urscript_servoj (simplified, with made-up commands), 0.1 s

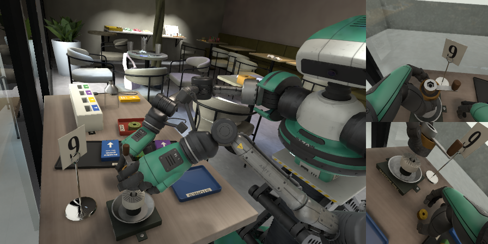R joints 94 49 -79 92 -114 61 -149, 645 -181 25, 0 0 -100, 96 27 0, 48, tips 15 14 125, 23 77 125, 6 77 126, -10 40 66, -21 39 60. L joints 77 11 -47 84 27 -75 84, 691 -47 130, 25 -58 -77, -93 -37 -2, 45, tips 16 -16 124, 24 -77 126, 6 -77 126, -10 -43 56, -22 -42 51. Torso joints 167. Camera 811 326 460, -47 -77 -43, -88 47 12
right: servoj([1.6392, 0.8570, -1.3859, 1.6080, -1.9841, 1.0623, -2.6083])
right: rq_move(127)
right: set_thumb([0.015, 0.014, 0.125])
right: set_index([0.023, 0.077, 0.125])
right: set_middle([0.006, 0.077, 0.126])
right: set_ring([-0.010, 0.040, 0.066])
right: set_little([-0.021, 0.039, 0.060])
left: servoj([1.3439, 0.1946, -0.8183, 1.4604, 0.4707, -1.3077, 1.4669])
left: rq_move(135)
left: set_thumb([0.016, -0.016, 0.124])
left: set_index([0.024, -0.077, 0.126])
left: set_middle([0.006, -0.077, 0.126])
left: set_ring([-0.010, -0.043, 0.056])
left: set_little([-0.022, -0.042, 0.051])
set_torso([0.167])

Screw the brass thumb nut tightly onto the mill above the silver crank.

right: servoj([1.6268, 0.8580, -1.3917, 1.6108, -2.0007, 1.0520, -2.5916])
right: rq_move(148)
right: set_thumb([0.015, 0.018, 0.124])
right: set_index([0.023, 0.072, 0.125])
right: set_middle([0.006, 0.071, 0.126])
left: servoj([1.2978, 0.2062, -0.8289, 1.4725, 0.4466, -1.2730, 1.4755])
left: rq_move(174)
left: set_thumb([0.019, -0.045, 0.116])
left: set_index([0.023, -0.061, 0.123])
left: set_middle([0.006, -0.063, 0.122])
left: set_little([-0.021, -0.041, 0.052])
